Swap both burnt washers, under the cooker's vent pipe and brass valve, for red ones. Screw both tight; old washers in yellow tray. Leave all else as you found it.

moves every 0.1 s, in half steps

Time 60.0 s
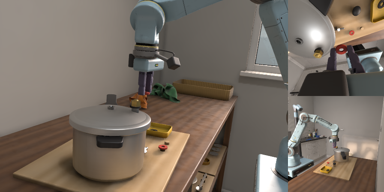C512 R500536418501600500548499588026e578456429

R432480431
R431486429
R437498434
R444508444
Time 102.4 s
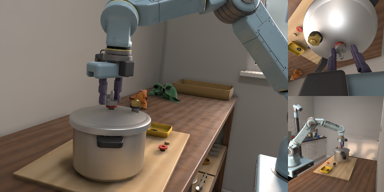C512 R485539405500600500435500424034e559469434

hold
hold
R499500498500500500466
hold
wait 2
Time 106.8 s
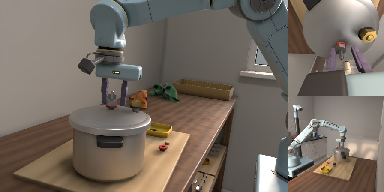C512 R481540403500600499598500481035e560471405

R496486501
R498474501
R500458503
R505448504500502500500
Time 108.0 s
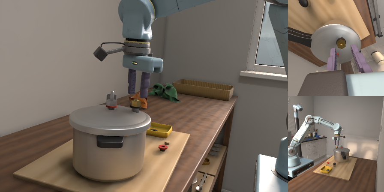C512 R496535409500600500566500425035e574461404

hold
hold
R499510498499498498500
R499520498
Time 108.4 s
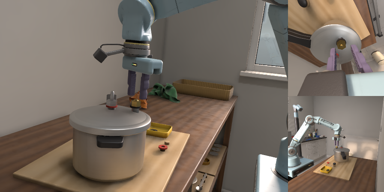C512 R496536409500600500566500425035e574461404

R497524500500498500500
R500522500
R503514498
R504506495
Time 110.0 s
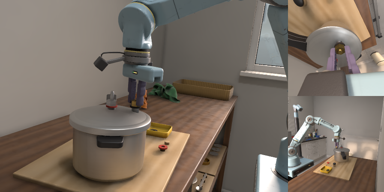C512 R496540408500600500569500428020e573462403

R495504496500450500500
R495504493502418499500
R496504491502394499500
R496504491503388500500
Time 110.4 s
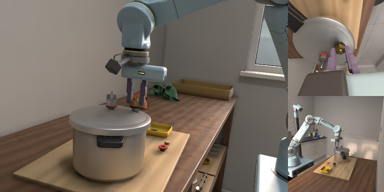C512 R496540406500600500599500484020e573461407

R499502491503388500500
R501502492503388500500
R501500492503388500500
R503500493503388500500
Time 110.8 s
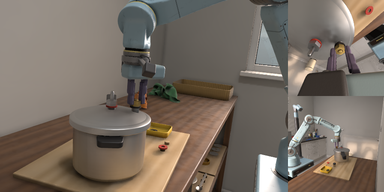C512 R497540404501600500578500563020e572460412

R504500495503388500500
R505500497503388500500
R506500498501388502500
R506500501501390502500
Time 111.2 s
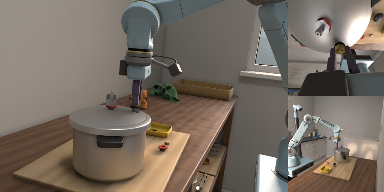C512 R499540403501600500506500600020e573459418

R506500501501392502500
R505500504501392502500
R503500505501394502500
R503500505502394503500e503496515
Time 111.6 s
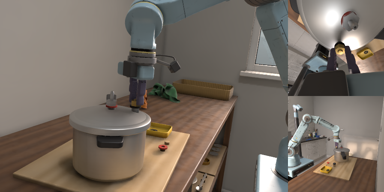C512 R500539404501600499432501573020e573459423

R502500506502394503500
R500500507501392502500
R499500508501392502500
R497502507501394502500
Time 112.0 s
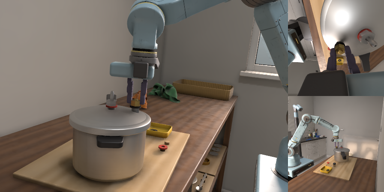C512 R501539406501600500400501502020e573458428

R496502508501394502500
R493502507501394502500
R493502505501408502500
R493502505501426502500
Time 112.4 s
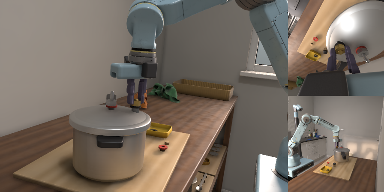C512 R500539408501600500424500435020e572459433

R496502501501452502500
R497502500
R499502498501494502500
hold
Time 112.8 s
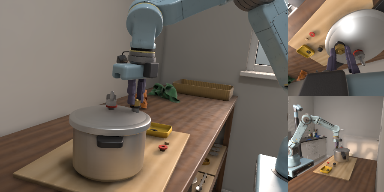C512 R500539408500600500434500424020e572460434

R499502498500500500512
hold
hold
hold
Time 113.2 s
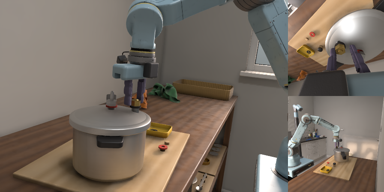C512 R500539408501600500434500425032e572460434

hold
R502500499500514503500
R510500500500538503500
R513500498500566500500
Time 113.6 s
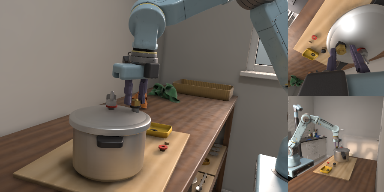C512 R501539408500600500420500439032e573459433

R510500493499590498500
R505500487498600501500
R502500486498602501500
R501500487500602500500
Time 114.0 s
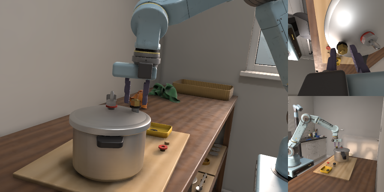C512 R502540406500600500401500510032e575458428

R496500488500604500500
R495500486500604500500
R492500489498602501500
R489500488497604500500
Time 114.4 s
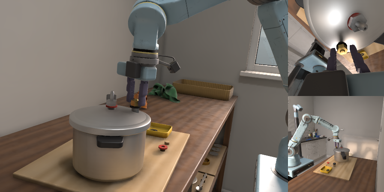C512 R501540403499600500438500578032e575458423

R489500491499606498500
R487500495500606500500
R484500499500608500500
R487500502498608501500
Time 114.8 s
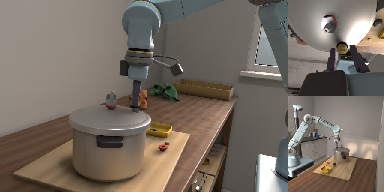C512 R498539402500600500515500599032e573459418

R486500505498610501500
R487500506499612498500
R487500509499614498500
R489500512498614501500
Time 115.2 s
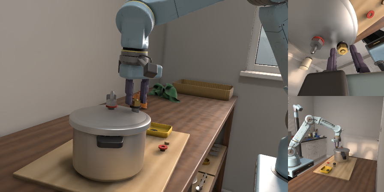C512 R495539404500600500585500553032e572461413

R496500515498614501500e500506473
R499502516500614500500
R500500514500614500500
R503498515498614501500
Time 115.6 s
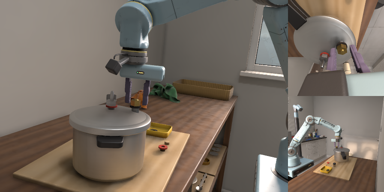C512 R495539407500600500595500469032e572462407

R508500514498614501500
R509502513498614501500
R509500506498598501500
R510500498498576501500
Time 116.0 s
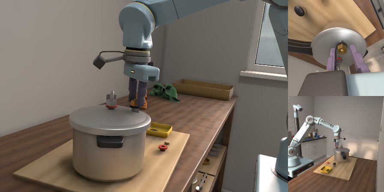C512 R497539409500600500545500411032e574462402

R509500496500546500500
hold
R500500500500502500500
hold
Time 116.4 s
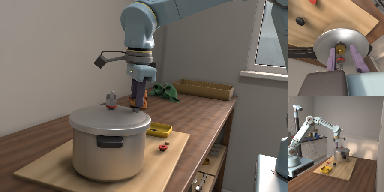C512 R498539409500600500532500405032e575462400

R500500500500500500468
hold
hold
hold
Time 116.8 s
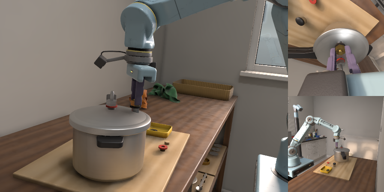C512 R498539409500600500532500405021e575462400

hold
hold
hold
R497500500500484500500
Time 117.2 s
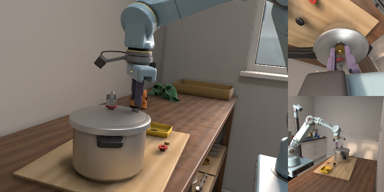C512 R498539408500600500534500406020e575462400

R496500501500460500500
R494500499500432500500
R492500496502404499500
R491500494502390499500
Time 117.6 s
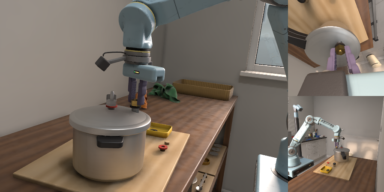C512 R496539408500600500580500441020e574461404

R493500493502386499500
R495500493502386499500
R497500492502386499500
R497500492503386500500
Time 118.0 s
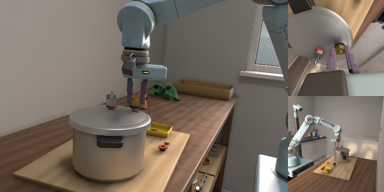C512 R496539406500600499597500523020e573461410

R500500493503390500500
R501500494503390500500
R504500495503390500500
R504500495503390500500
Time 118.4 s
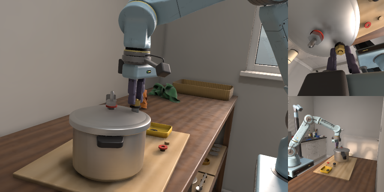C512 R497539404501600499548500588020e572460415

R505500497503390500500
R506500498503390500500
R507500500501388502500
R506500501501390502500
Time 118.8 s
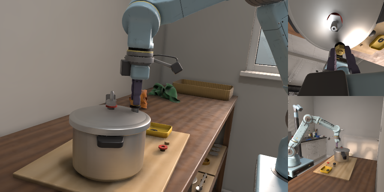C512 R499539404501600500468501595020e573459420

R504500502502394503500
R505500504502396503500
R503500505501394502500
R502500506501394502500
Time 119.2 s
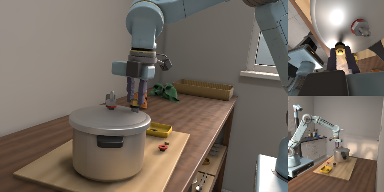C512 R500539405501600500410501543020e573459425

R502500506501396502500
R500500507501394502500
R497502507501394502500
R497502507501394502500
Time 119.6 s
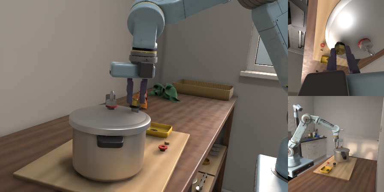C512 R501539407501600500406500466020e573459431

R496502505501404502500
R495502503501424502500
R497502502501450502500
R497502500500476500500
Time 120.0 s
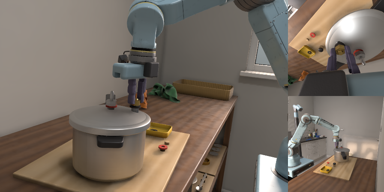C512 R500539408500600500434500425020e572460435

hold
hold
R500500500
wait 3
R500500500500500500512
hold
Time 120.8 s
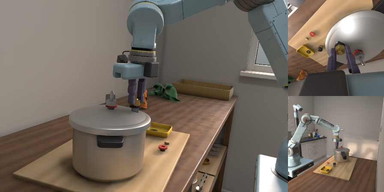C512 R500539408500600500435500424020e572460435

hold
hold
hold
R503500500500518500500
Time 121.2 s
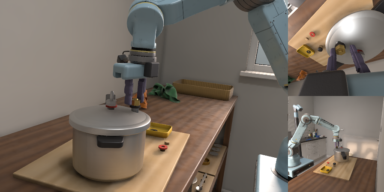C512 R500539408500600500435500424032e572460435

R507502503498542501500
R510502500498568501500
R510500493500590500500
R505500487500602500500
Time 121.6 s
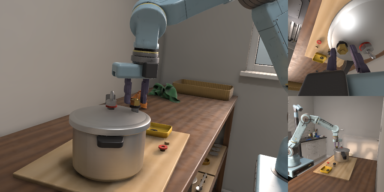C512 R502539408500600500407500464032e574458432

R501500484500604500500
R500498486500604500500
R497498485500602500500
R494500487498604501500
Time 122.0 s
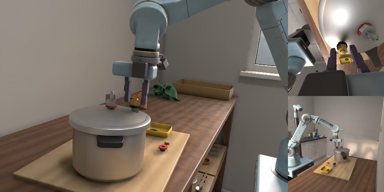C512 R502539405500600500409500541032e575458426

R490502490498602501500
R490500492500602500500
R488500494499606498500
R487500495500608500500
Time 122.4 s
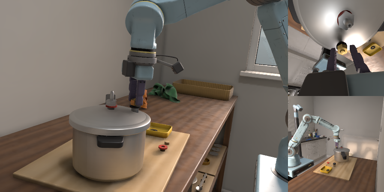C512 R500539403500600500466500594032e574459421

R486500498500608500500
R486500500498608501500
R486500505498610501500
R487500506499610498500
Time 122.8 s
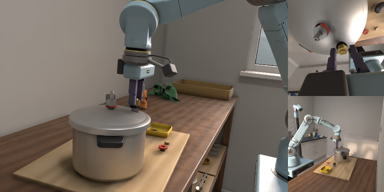C512 R497539403500600500547500588032e572460416

R489500508497610500500
R491500511498612501500
R496500515500614500500
R496502515499614498500
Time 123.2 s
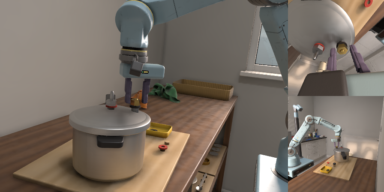C512 R495539405500600500597500523032e571461411

R499500516498614501500
R503500515498616501500
R509498513498614501500
R509500513500612500500
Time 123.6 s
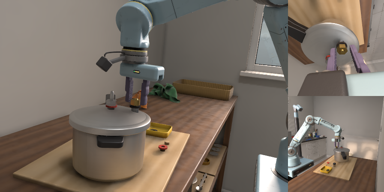C512 R495539408500600500580500440032e572462406

R512500506500598500500
R510500498498576501500
R508500497498546501500
R503500498
